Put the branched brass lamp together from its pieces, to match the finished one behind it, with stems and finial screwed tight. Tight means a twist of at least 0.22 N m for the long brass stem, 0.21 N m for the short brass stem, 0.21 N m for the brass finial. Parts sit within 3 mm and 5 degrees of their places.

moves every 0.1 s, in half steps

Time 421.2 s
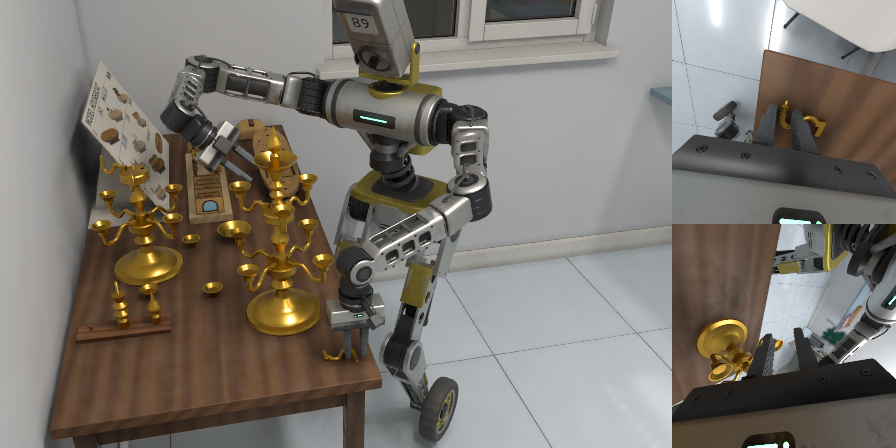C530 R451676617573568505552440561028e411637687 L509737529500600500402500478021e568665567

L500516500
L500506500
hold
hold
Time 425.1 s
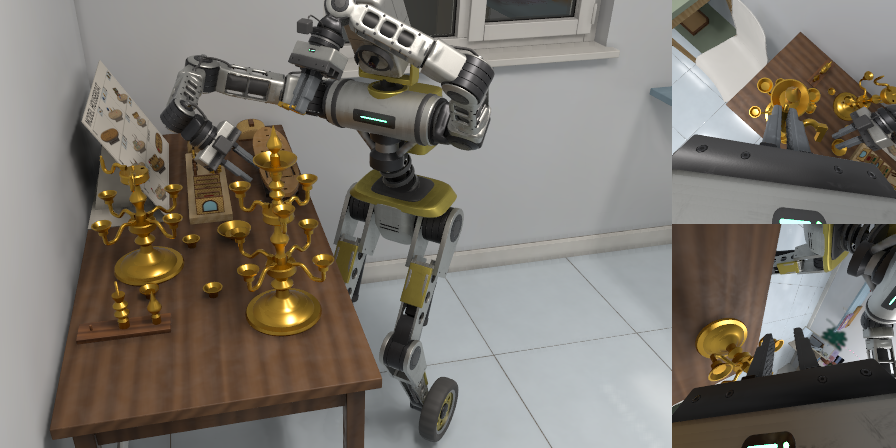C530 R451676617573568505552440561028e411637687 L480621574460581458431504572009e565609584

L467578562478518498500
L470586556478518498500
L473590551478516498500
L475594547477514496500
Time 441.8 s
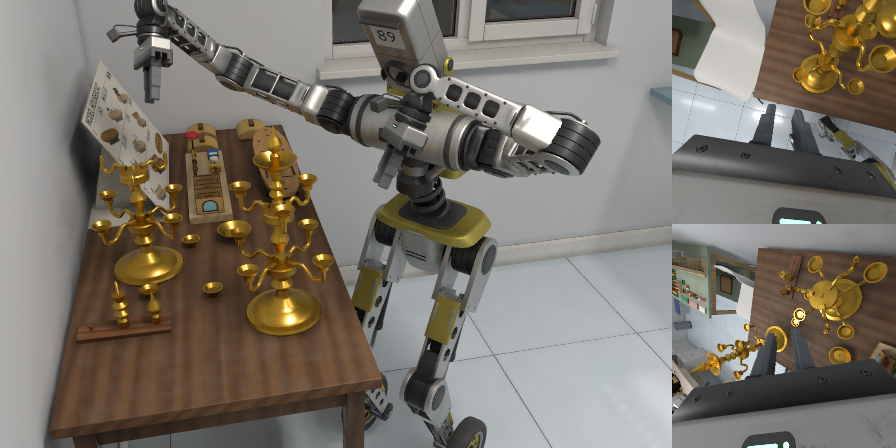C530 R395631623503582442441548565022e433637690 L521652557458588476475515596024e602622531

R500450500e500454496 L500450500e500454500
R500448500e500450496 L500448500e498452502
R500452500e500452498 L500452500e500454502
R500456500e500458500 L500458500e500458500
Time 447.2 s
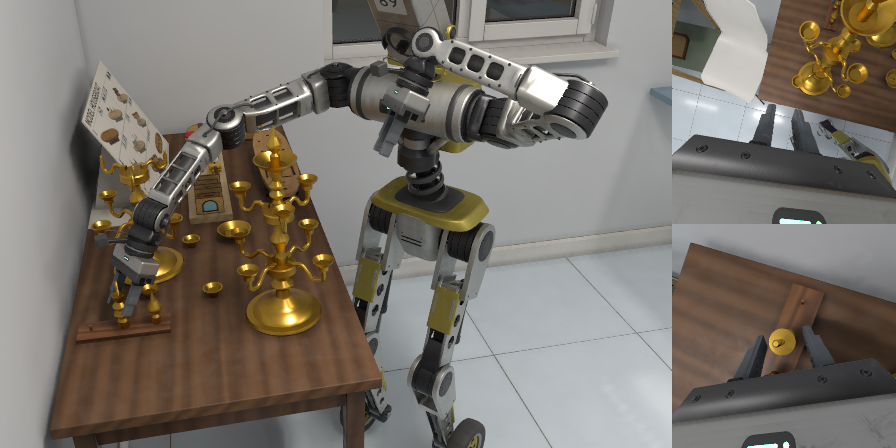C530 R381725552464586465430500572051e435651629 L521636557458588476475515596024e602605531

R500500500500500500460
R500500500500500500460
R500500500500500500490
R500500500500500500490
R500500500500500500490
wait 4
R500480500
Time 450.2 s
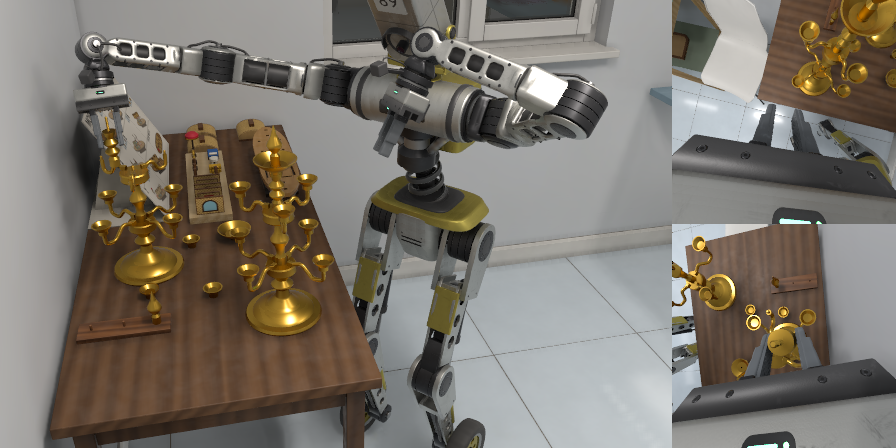C530 R374652608519588457406503466031e427623660 L521636557458588476475515596024e602605531

R515484585492474503500
R514496569494480501500
R512508551496486500500
R509514527498490500500
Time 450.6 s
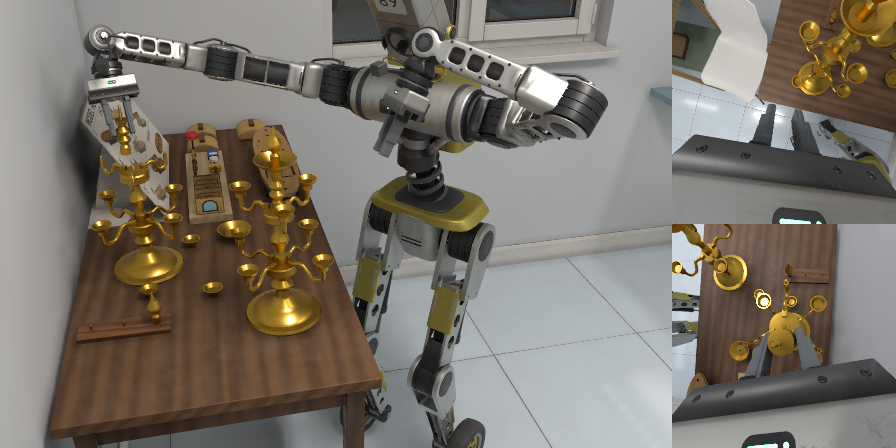C530 R377653622523587456412500453032e427625673 L521636557458588476475515596024e602605531

R503514512
R500508502500498498500
hold
hold
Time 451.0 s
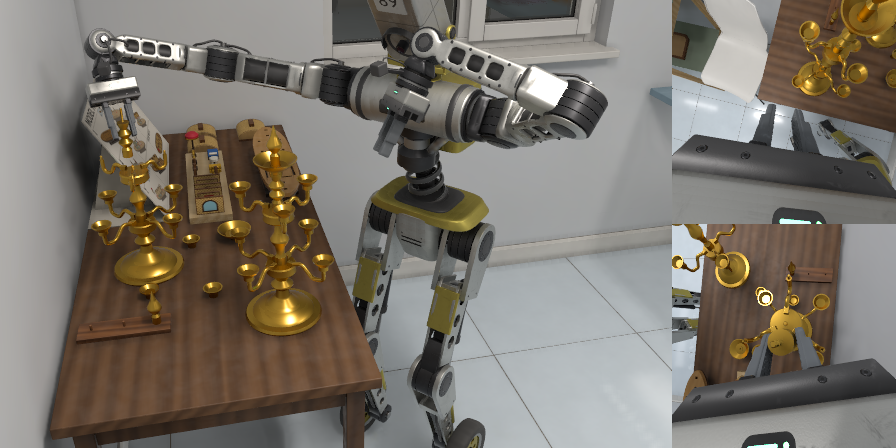C530 R377654622525586456413501451031e427626674 L521636557458588476475515596024e602605531

hold
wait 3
R512500483
R520504466
R520506464500500498500e500498500
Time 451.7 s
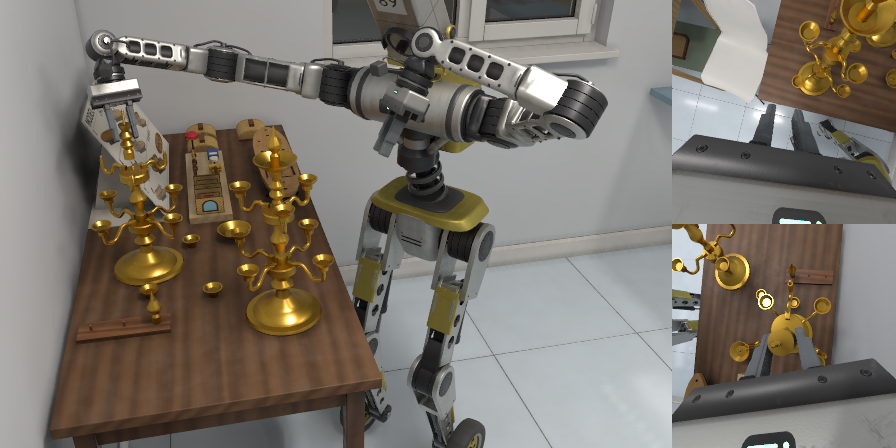C530 R379655619525587456412501452032e427627675 L521636557458588476475515596024e602605531

R515506472
R509504487
hold
hold
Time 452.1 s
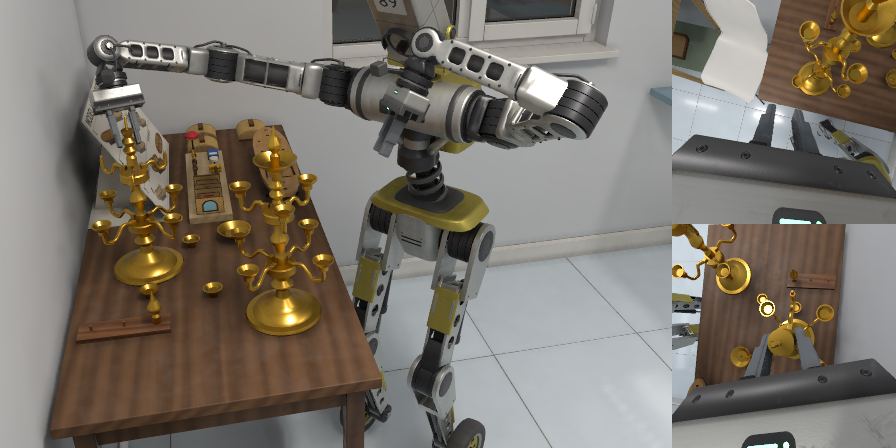C530 R381656615525586456412501452031e427627675 L521636557458588476475515596024e602605531

R500498500
hold
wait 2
R500500500
R500504500
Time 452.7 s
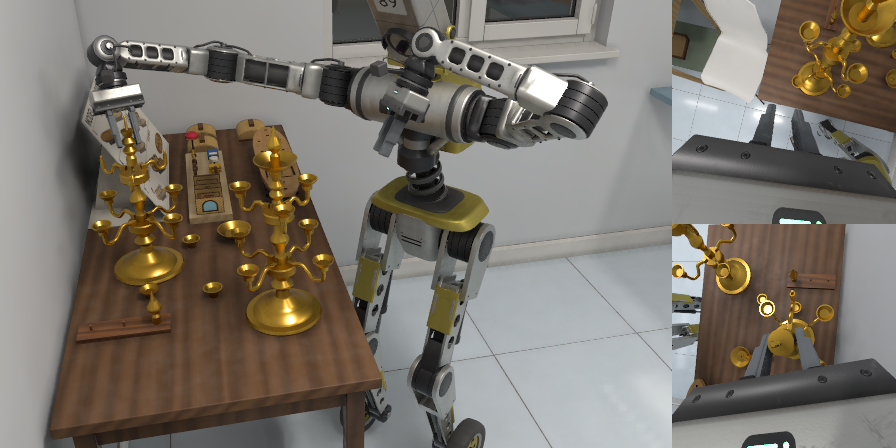C530 R381657615525586456412501452031e427627675 L521636557458588476475515596024e602605531

R500514500
R500520502
R500514502
hold
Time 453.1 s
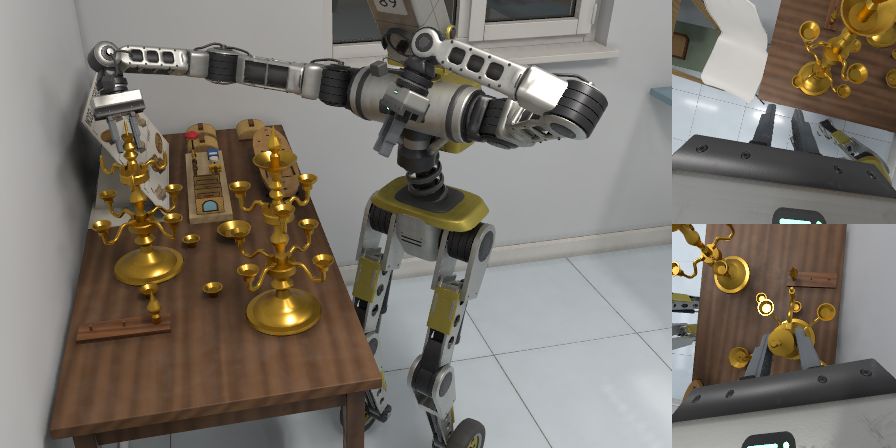C530 R381659615526586456412501452032e427628676 L521636557458588476475515596024e602605531

hold
R500502500502500500519
hold
hold
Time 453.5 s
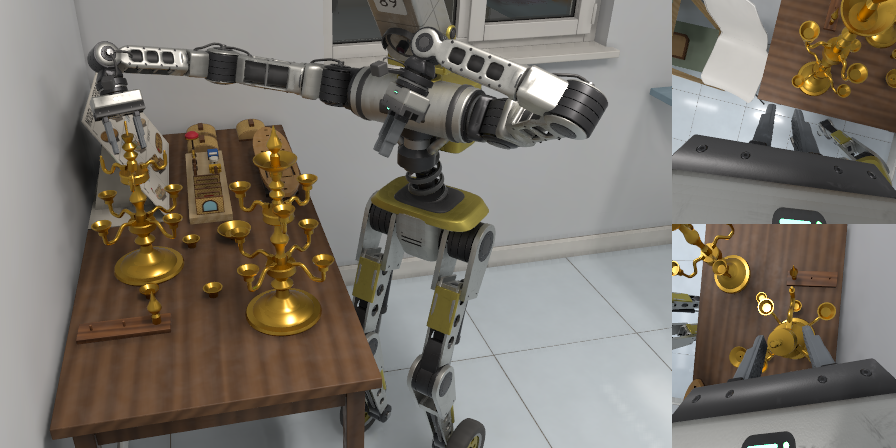C530 R381660615526586457412502452051e427628675 L521636557458588476475515596024e602605531

hold
R500500500507500505500
R500500502517500512500
R498500502526500517500
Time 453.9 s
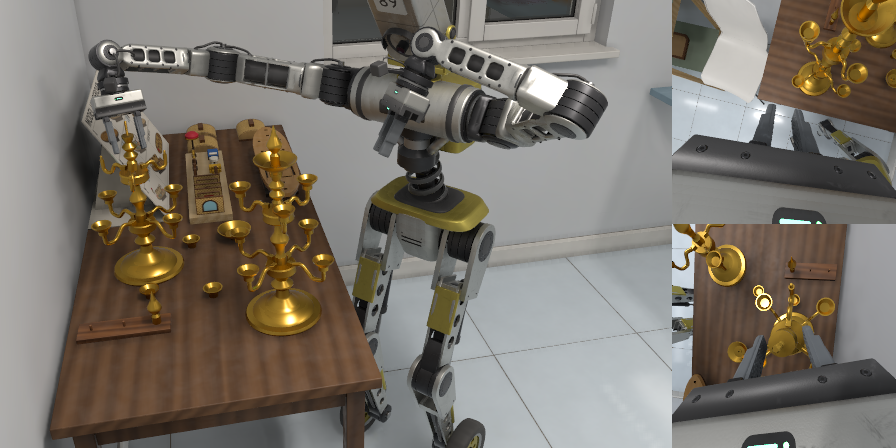C530 R381660615521591464412501452051e427627675 L521636557458588476475515596024e602605531

R498500502530500517500
R498500502532500517500
R498502502532500519500
R498500502530500519500
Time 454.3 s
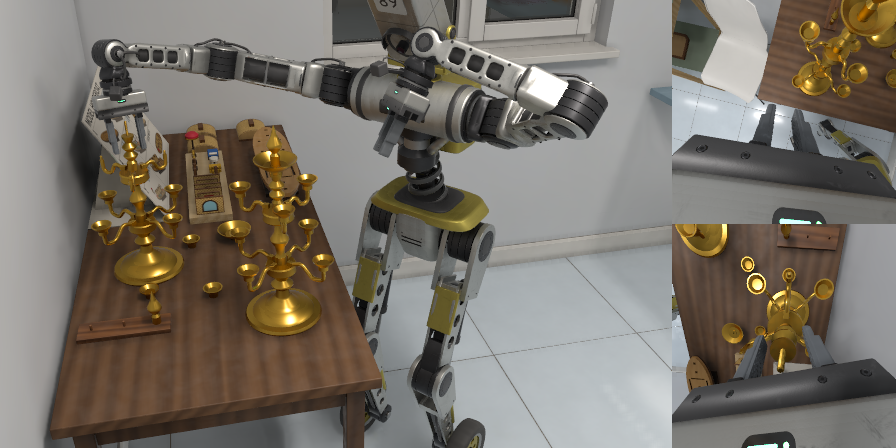C530 R381660616508599487412500452051e427625672 L521636557458588476475515596024e602605531

R498498502530500519500
R498498502524500514500
hold
R500500500502500502500
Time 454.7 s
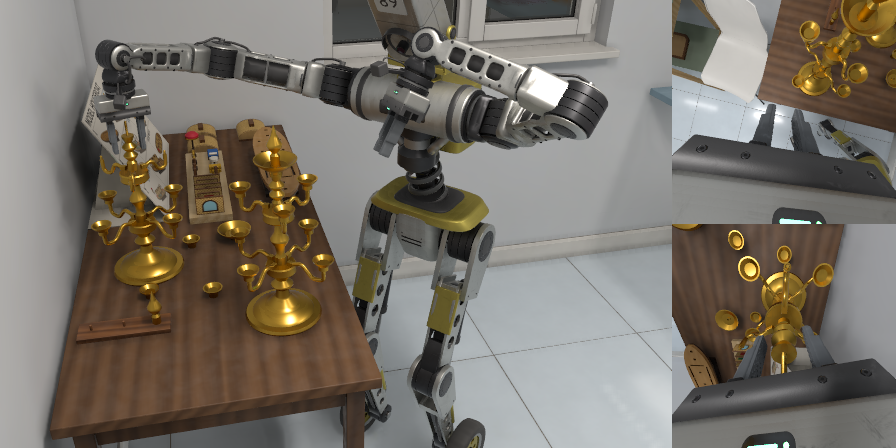C530 R380660616500600500412500452051e427623668 L521636557458588476475515596024e602605531

R500500500
hold
R500500500500524500460
R500502500500568498460
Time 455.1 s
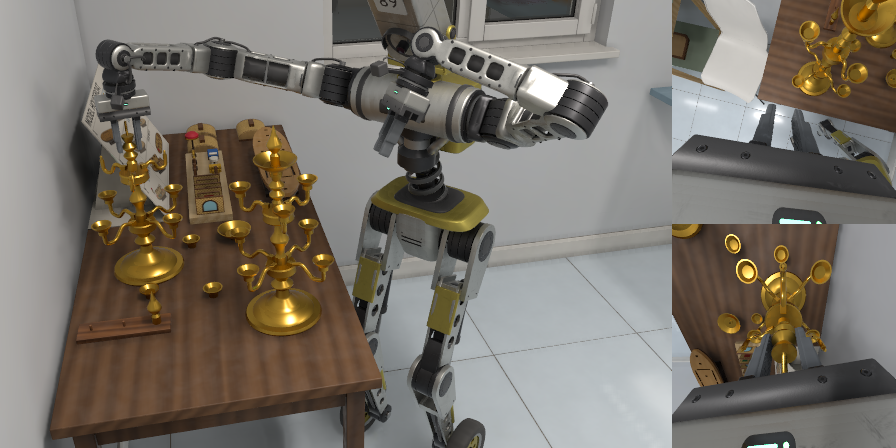C530 R380660616499600500407499464032e427623669 L521636557458588476475515596024e602605531

R500502500500598498468
R500502500500608500500e500494500
R500502500500608498500
R500502500500608498500
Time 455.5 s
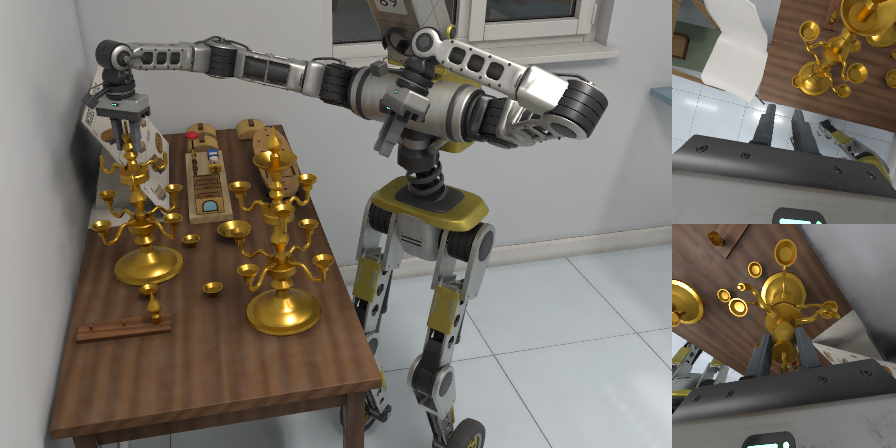C530 R380660616499600500405499532032e427622669 L521636557458588476475515596024e602605531

R502502500500610498500
R502502500500610498500
R502502500498608498500
R502502500498608498500
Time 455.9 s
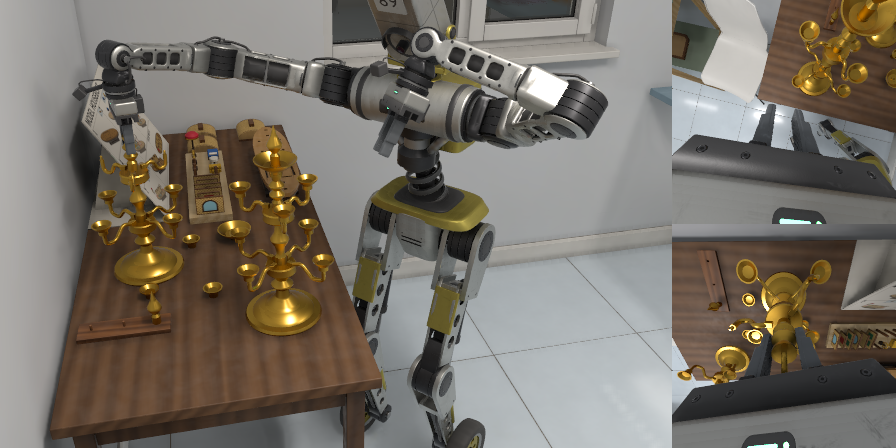C530 R380660616499600500467499594032e427622668 L521636557458588476475515596024e602605531

R502502500498610498500e500496502
R502502500498610498500
R502502498498608500500
R502502498498608500500
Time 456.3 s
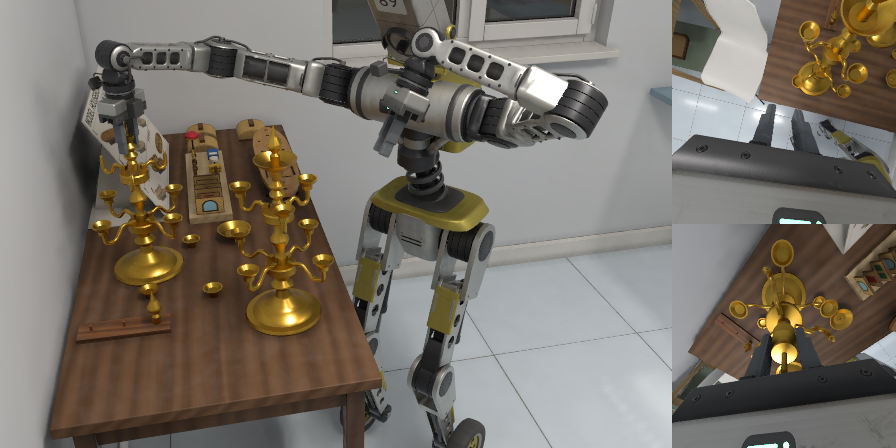C530 R380660617500600501545499589032e427622668 L521636557458588476475515596024e602605531

R502502498498610500500
R502502498498610500500
R502502498498608500500e503496506
R502502498498608500500
